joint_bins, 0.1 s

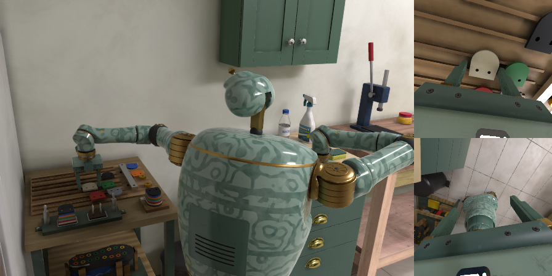R joints 114 37 -102 118 -113 98 -130, 432 -129 936, 0 0 -100, 0 -100 0, 110. L joints 88 47 96 96 -43 -115 -50, 65 686 891, -1 1 -100, 81 -58 -1, 66. Torso joints 250. Base. Camera -859 -369 1564, 83 46 -33, 49 -87 2

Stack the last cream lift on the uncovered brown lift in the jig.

128 128 128 128 128 128 128 255 128 128 128 128 128 128 128 153 128 128 128 128
